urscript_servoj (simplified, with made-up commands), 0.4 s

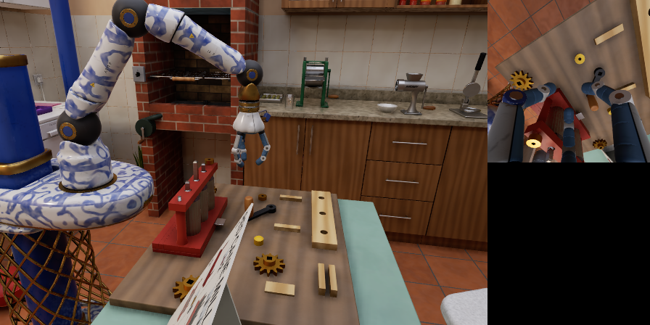R joints -4 27 15 95 -8 59 79, 520 124 161, 0 -1 -100, 54 -84 0, 47, tips 0 -31 147, 27 16 147, -27 16 147. Torso joints 525. Base. Camera 688 -783 496, -18 92 -35, 98 20 1
servoj([-0.0694, 0.4733, 0.2609, 1.6598, -0.1435, 1.0296, 1.3811])
rq_move(170)
set_thumb([0.000, -0.031, 0.147])
set_index([0.027, 0.016, 0.147])
set_middle([-0.027, 0.016, 0.147])
set_torso([0.525])
set_base([0.000, 0.000, 0.0000])

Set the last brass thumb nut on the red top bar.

servoj([-0.0129, 0.6498, 0.3907, 1.5306, -0.2770, 1.0178, 0.9075])
set_thumb([0.000, -0.032, 0.147])
set_middle([-0.028, 0.016, 0.146])
set_torso([0.524])
set_base([0.000, 0.000, 0.0002])
